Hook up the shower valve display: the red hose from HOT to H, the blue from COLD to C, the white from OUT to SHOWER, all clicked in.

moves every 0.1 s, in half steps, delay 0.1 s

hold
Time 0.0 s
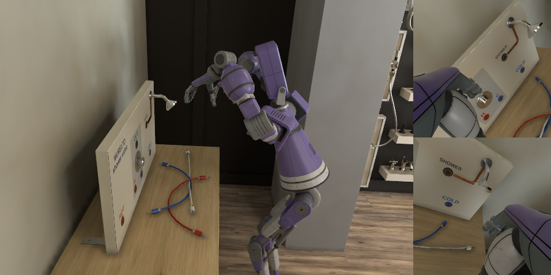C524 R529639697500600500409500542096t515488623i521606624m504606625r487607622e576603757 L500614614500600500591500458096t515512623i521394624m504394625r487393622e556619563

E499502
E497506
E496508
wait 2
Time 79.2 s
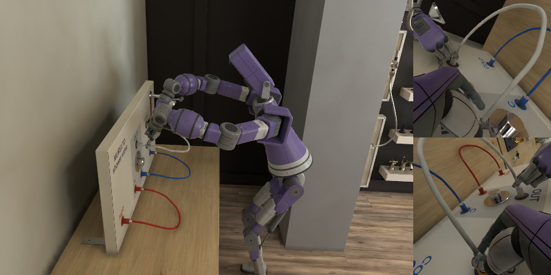C524 R437671682445580523497525403000t517538624i516559624m507545563r490543555e512633747 L440671622449586494497491400016t520474624i516429625m506456567r490458560e529645594

Lm500500505r500501504
Lm500500502
Lt499500500m500500502
R496502504 L498500500
L496500500
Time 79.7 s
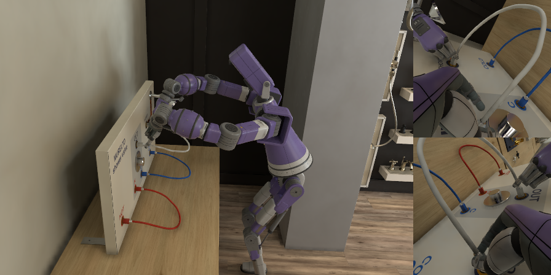C524 R437671682445580523497525403000t517538624i516559624m507545563r490543555e512633747 L440671622449586494497491400018t516476624i515430625m507457573r490460565e529645594

hold
hold
hold
L498502500
L498504502t500494499i501506499m500500499
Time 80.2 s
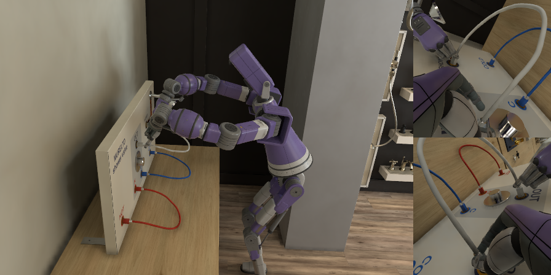C524 R437671682445580523497525403000t517538624i516559624m507545563r490543555e512633747 L439671622449586494497491400017t515476624i515430625m507457574r490460566e529645594

Lt500498500i500502500m499500500
L500502502t500497500i500503500
Lt501491498i501509498m500500498r500500498
Lt500499500i500501500m500499500r500500501
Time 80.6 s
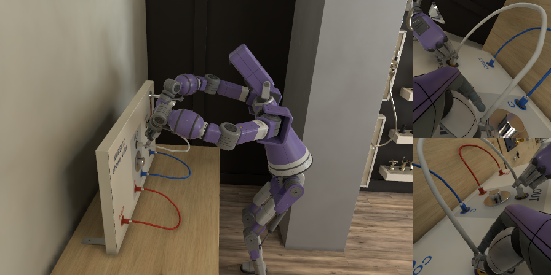C524 R437671682445580523497525403000t517538624i516559624m507545563r490543555e512633747 L439671622449586494497491400013t515473624i515433625m506457574r490460566e529646594

L490500500t500493498i500507498m500500499r500500499
L482502501500502500500t499503501i499498501m500500502r500500501
L484502503t499499501i499501501
L490502500i500500502r500500501
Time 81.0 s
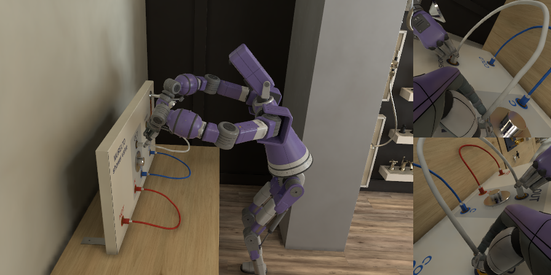C524 R437671682445580523497525403000t517538624i516559624m507545563r490543555e512633747 L437671622449586494496491400006t515468623i515438624m506457574r490460565e527645596

Lt500497501i500503501
Lt500496500i501505500
Lt500495500i501507500
L498500500t500495500i501505500
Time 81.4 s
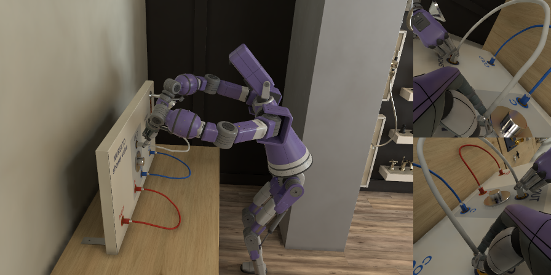C524 R437671682445580523497525403000t517538624i516559624m507545563r490543555e512633747 L436671622449586494496491400003t515466624i516440626m506457574r490460566e526645597

L494498500t500496500i500501499
L490498500t500494498i501509497m500500499r500500499
L488500500t501487495i502517493m500500497r500500497
L486500503t501482492i504524490
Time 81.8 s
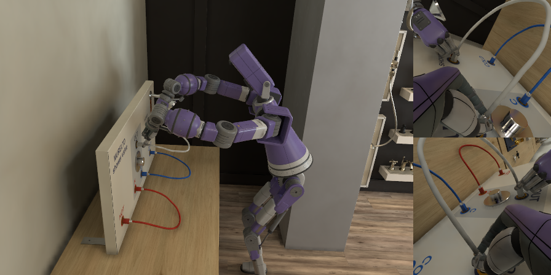C524 R437671682445580523497525403000t517538624i516559624m507545563r490543555e512633747 L436671622449586494496491400000t516464625i516440626m506457574r490460566e526645598

L482498501i504522491m500500497r500500497
Rt501517493i503483493 L478498499t500481493m500500497r500500497
L476498499t501481493m500500497
L476498499m500500497r500500497
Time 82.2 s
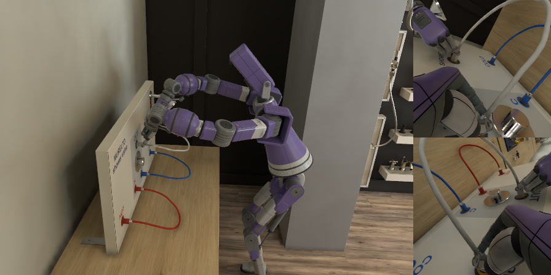C524 R437670682445580523497525403000t516539623i516559625m507545563r490543555e512633747 L435671622450587495495491401000t517464624i516443625m506456570r490459561e524645600

L476500499
Lm500500497r500499497
hold
hold
R500504502 L494500498m500500497r500499498
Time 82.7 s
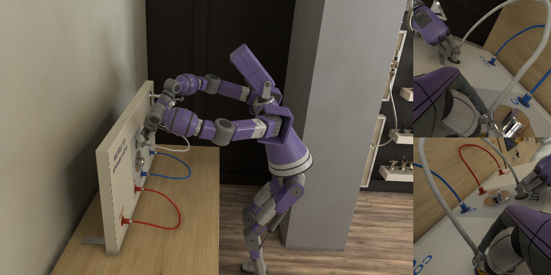C524 R437670682445580523497525403000t516539623i516560625m507545563r490543555e512633746 L434671622450587495495491401000t519463624i518443626m506456566r490459558e523644601

R504504502 L508500498
R510502502 L514500497
R512502502 L514500499m500499499r500499499
R512502502 L512498500
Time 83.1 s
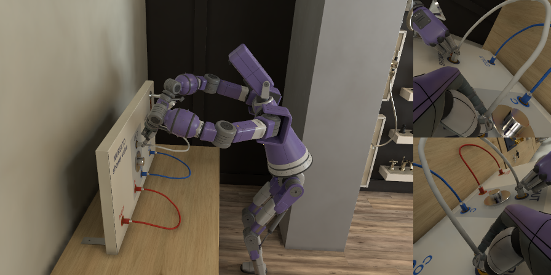C524 R437671682445580523497525403000t515539623i516560625m507545563r490543555e512632748 L435671622449586494496491401000t516463624i516442626m506456564r490458556e525645598

Rt502516494i503483494 Lt502482493r500499500
Rt502508497i502489496m500500502r500499502 L508496500t502489496i502513495m500500502r500501502
R512498500t501494500i500501499m500499504r500497506 L510494500t501503499i500498498m500500504r500503506
R522486497t501484501i500510500m500497508r500499507 L522480501t501513501i499488500m500501509r500501507e514488487
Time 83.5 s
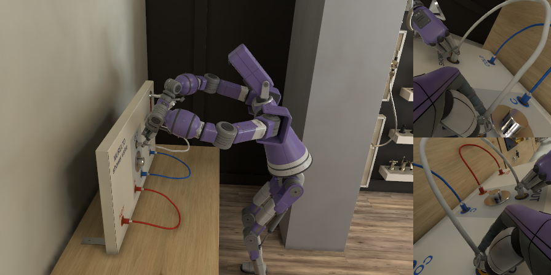C524 R438671683445580523497525403000t514539623i516560625m507545563r490543556e512632749 L435671622449586494496491400000t514463624i516442626m506455564r490457556e526646597

R536468493t501483501i499511501m499499509r500498508 L536462501t501514501i499487500r500500507
R550448490500500504500i499510501 L550444502500500504500t500512501i499488501r500501506
R560440490500500506500t500497500i500502500 L558440502500500506500t500502500i500499500m500500502
R568436493502500510500t500495500i500504500m500500502e525444529 L566434500500500510500t500503500i500497500m500500502
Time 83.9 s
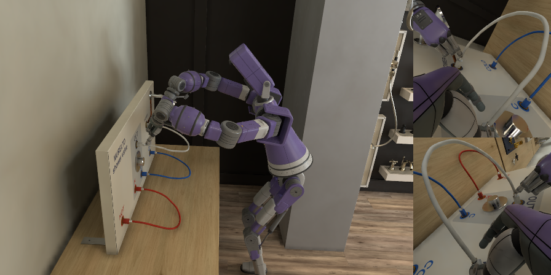C524 R443666681445580523497526403016t515525624i515570625m506543572r490541564e513628751 L441666622449586494496491400016t515475625i515431625m507457572r490458564e531643593

R576438499500498512500t500490500i500509500r500500501e529442537 L576440495500500512500t500508500i500493500
R584456503501498514500t500485500i500515500e532450543 L584458495503502514500t500514500i500486500
R584478507500498512500t500484500i500516500e530462545 L588480495502502512500t500517500i500483500
R576500505502500508500 L578502495500500508500t500514500i500487500
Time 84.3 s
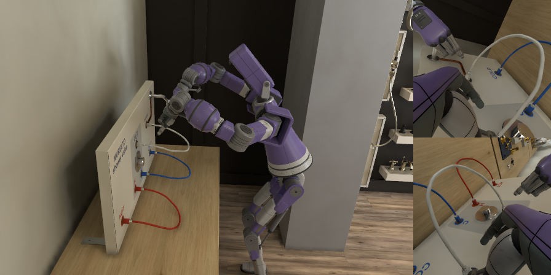C524 R457654680438575523495526403028t515517624i515577625m506543574r490540566e519617759 L455654621442581494497490401025t515481625i515425626m507457574r490460566e544643583

R558506504500500504500 L558508496500500504500
R532510501 L530512497
Rt500499500
hold
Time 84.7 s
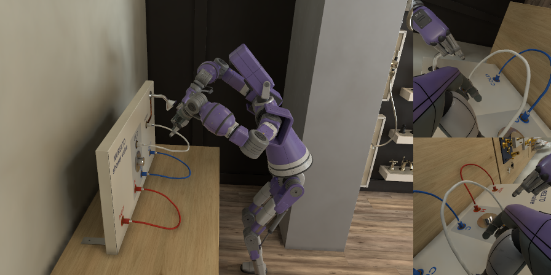C524 R471653681434571523494526404048t515503624i515590625m506543574r490540566e523613764 L469653621437578494497491400049t515497625i515410626m507457574r490460566e556646577

hold
hold
hold
hold
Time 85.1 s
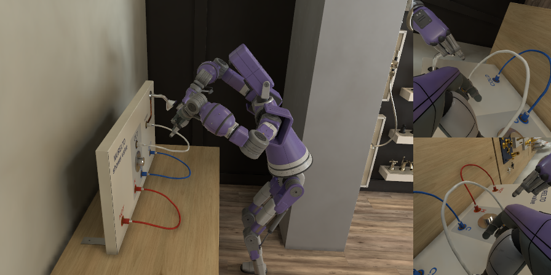C524 R471653681434572523494526404049t515503624i515590625m506543574r490540566e523613764 L469654621438578495497491400049t515498625i515410626m507457574r490460566e555646577

L500500500
hold
hold
hold
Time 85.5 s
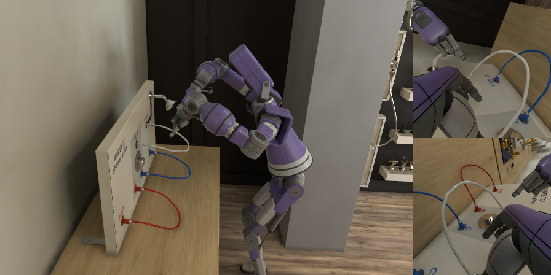C524 R471653681434572523494526404049t515503624i515590625m506543574r490540566e522613764 L469654621438578495497491400049t515498625i515410626m507457574r490460566e555646577

hold
